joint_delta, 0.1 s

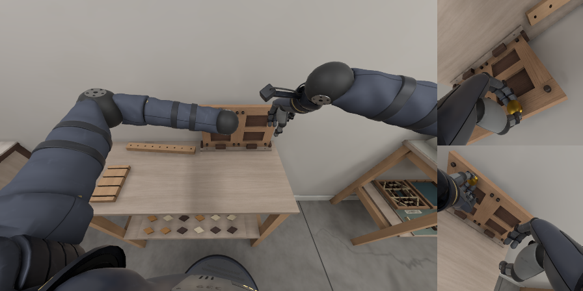R joints 104 39 -90 113 70 -77 65, 532 -87 302, 1 0 -100, 98 22 1, 32, tips 15 24 124, 24 70 125, 6 70 126, -10 40 66, -22 39 60. L joints 92 27 -102 105 36 -81 -78, 645 114 250, 98 22 -1, -1 7 100, 19, tips 19 -29 124, 24 -64 125, 6 -62 125, -10 -43 56, -22 -42 51. Torso joints 766. Base. Head 12 47. Camera 128 16 617, 67 14 -73, 21 -98 0

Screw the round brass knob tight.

R500499500500500500500501t500501500i500500500r500500500l500500500 L501499499500501498498485t496485495i498508498m500507498r500500500l501500500 B500500500 E501500
